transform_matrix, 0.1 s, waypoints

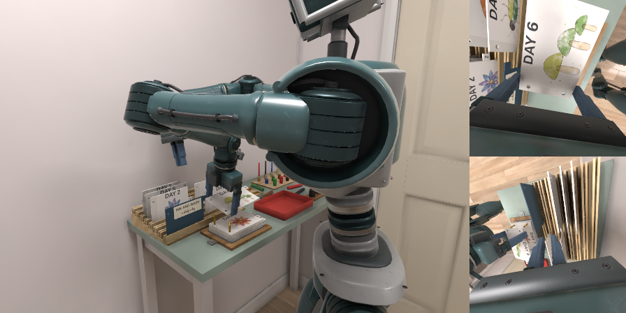R 493 -200 221, -23 11 -97, 87 -42 -25, 14. L 333 -143 117, 17 -17 -97, -86 45 -23, 104. Base. Camera 62 627 452, 27 -93 -23, -96 -28 -1
right matrix: 0.437 0.870 -0.230 0.493 0.900 -0.424 0.105 -0.200 -0.006 -0.253 -0.968 0.221; gripper: 0.014
left matrix: -0.481 -0.861 0.166 0.333 -0.874 0.455 -0.172 -0.143 0.072 -0.228 -0.971 0.117; gripper: 0.104
base: 0.000 0.000 0.000

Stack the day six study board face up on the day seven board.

right matrix: 0.441 0.897 -0.040 0.532 0.897 -0.441 0.011 -0.181 -0.007 -0.040 -0.999 0.212
left matrix: -0.484 -0.874 0.039 0.320 -0.871 0.477 -0.121 -0.141 0.087 -0.092 -0.992 0.110; gripper: 0.096
